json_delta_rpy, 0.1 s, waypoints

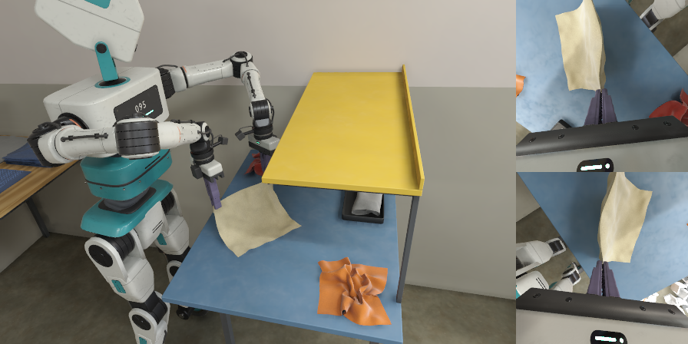R 340 16 136, 9 0 -100, 85 -53 7, 3. L 455 201 134, 6 -5 -100, -85 53 -8, 3. Base. Camera 887 -815 841, -36 77 -52, 92 37 -9

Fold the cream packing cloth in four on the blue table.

{"right": {"position": {"x": 22.5, "y": -18.8, "z": 35.8}, "rotation": {"roll": -1.4, "pitch": -3.6, "yaw": 10.1}, "grip": 0.05}, "left": {"position": {"x": -14.3, "y": -2.7, "z": 35.1}, "rotation": {"roll": -3.0, "pitch": -2.2, "yaw": 10.1}, "grip": 0.05}}
